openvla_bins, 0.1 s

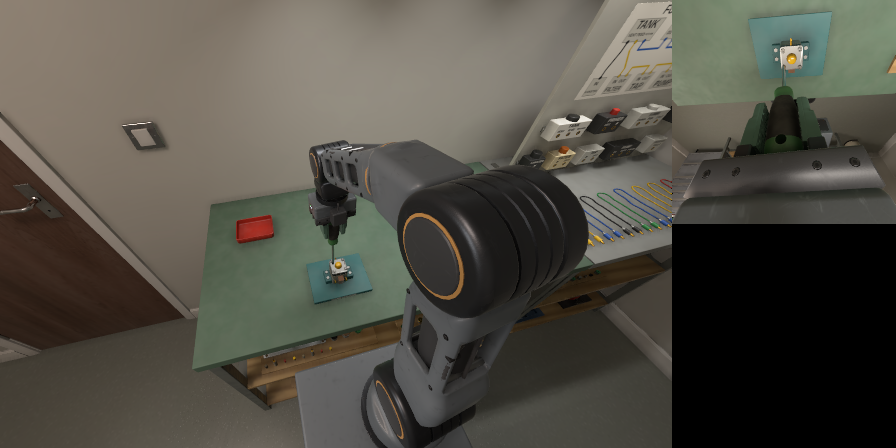R -8 10 625, 0 68 73, 93 -26 24, 31. Base. Head -15 47. Camera 714, 0 -68 -73

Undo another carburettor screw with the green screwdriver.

128 129 127 128 159 161 63 128 128 128 128 128
